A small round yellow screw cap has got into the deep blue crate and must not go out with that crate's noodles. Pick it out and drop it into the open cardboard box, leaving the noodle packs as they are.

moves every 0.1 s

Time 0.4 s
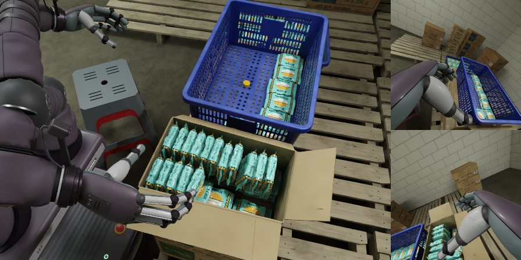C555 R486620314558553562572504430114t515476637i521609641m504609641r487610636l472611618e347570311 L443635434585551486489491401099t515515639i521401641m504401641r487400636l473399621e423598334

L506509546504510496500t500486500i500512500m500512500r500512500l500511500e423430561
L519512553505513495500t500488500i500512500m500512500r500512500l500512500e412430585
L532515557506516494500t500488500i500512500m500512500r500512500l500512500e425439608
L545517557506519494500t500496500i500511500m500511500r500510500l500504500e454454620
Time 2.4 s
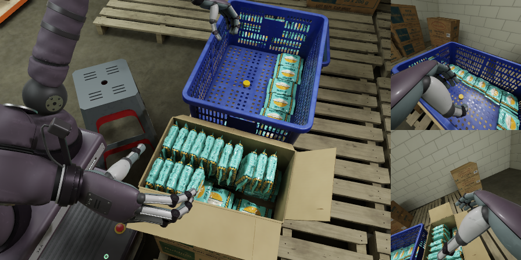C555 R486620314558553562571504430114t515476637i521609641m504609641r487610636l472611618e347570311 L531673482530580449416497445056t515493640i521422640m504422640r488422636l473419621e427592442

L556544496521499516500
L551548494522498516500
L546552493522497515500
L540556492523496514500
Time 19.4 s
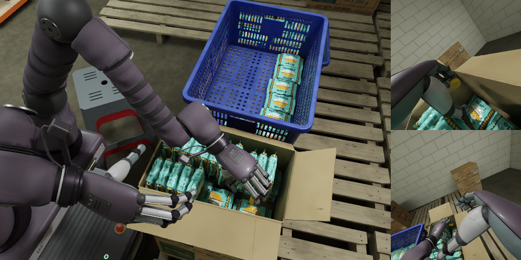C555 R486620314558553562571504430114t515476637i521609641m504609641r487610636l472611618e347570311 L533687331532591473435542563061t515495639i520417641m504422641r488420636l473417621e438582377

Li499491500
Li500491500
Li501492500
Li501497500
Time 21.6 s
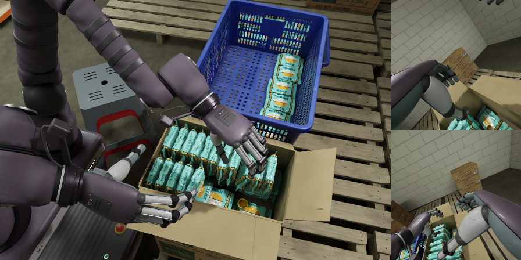C555 R486620314558553562571504430114t515476637i521609641m504609641r487610636l472611618e347570311 L525652334532591474435542563067t515499639i521417641m504417641r488417636l473414621e418572404

hold
hold
hold
hold
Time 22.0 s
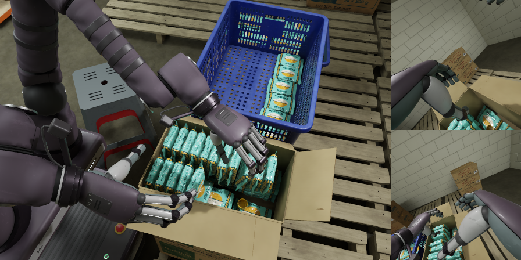C555 R486620314558553562571504430114t515476637i521609641m504609641r487610636l472611618e347570311 L525652334532591474435542563067t515499639i521417641m504417641r488417636l473414621e418572404

hold
hold
hold
hold
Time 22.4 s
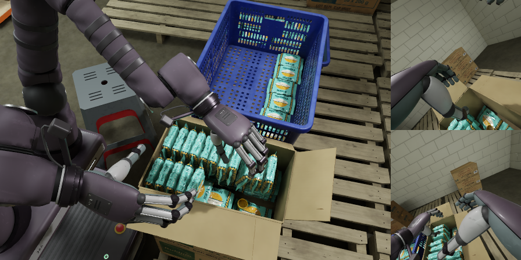C555 R486620314558553562571504430114t515476637i521609641m504609641r487610636l472611618e347570311 L525652334532591473435542563067t515499639i521417641m504417641r488417636l473414621e418572404

done
